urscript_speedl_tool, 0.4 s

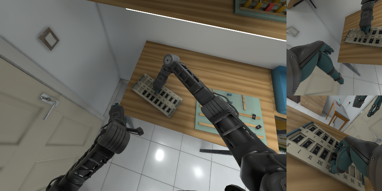R 110 732 361, 1 100 0, -63 0 -78, 19, tips 17 23 106, 18 70 108, 7 45 63, -10 43 56. L -101 577 129, 0 100 0, 27 0 -96, 96, tips 15 12 123, 21 -106 124, 4 -106 125, -13 -107 122. Base. Head -15 66. Camera 756, 0 92 40, 100 0 0

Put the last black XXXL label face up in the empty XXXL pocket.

speedl(in_tool([-0.002, 0.001, 0.019, 0.00, 0.00, 0.00]), a=5) # right
rq_move(245) # right
set_thumb([0.000, 0.000, 0.000]) # right
set_index([0.000, 0.000, 0.000]) # right
set_middle([0.000, 0.000, 0.000]) # right
set_ring([0.000, 0.000, 0.000]) # right
speedl(in_tool([0.000, 0.000, 0.000, 0.00, 0.00, 0.00]), a=5) # left
rq_move(0) # left
set_thumb([0.000, 0.000, 0.000]) # left
set_index([0.000, 0.000, 0.000]) # left
set_middle([0.000, 0.000, 0.000]) # left
set_ring([0.000, 0.000, 0.000]) # left
set_base([0.000, 0.000, 0.000])
set_head([0.00, 0.00])
